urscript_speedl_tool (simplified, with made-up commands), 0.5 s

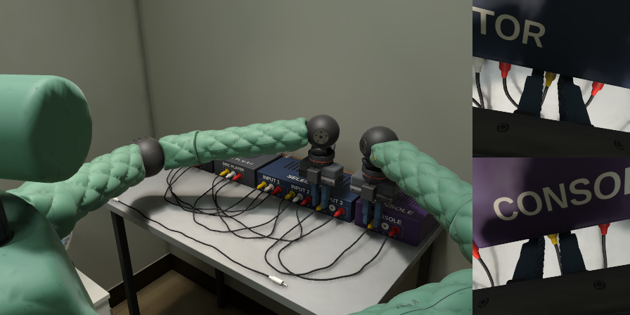R 318 606 958, -1 100 0, 75 0 -67, 17. L 204 605 1060, 0 100 0, 75 0 -66, 17. Base. Camera 1431, -2 40 92, 100 5 0

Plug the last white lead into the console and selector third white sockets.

right: speedl(in_tool([-0.080, -0.016, -0.050, 0.00, 0.00, 0.45]), a=5)
right: rq_move(216)
left: speedl(in_tool([-0.098, -0.140, -0.055, -0.01, 0.00, -0.45]), a=5)
left: rq_move(216)
set_base([0.000, 0.000, 0.000])
